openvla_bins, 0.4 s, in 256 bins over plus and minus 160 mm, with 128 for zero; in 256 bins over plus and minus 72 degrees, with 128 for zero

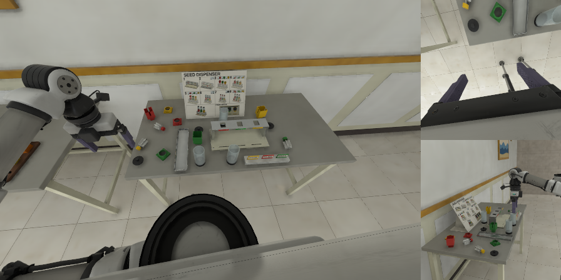R -324 19 467, 0 61 79, 99 -12 9, 110. Base. Head -8 52. Camera 705, 0 -61 -79

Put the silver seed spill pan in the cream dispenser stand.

153 121 191 128 129 129 255 128 128 128 128 128
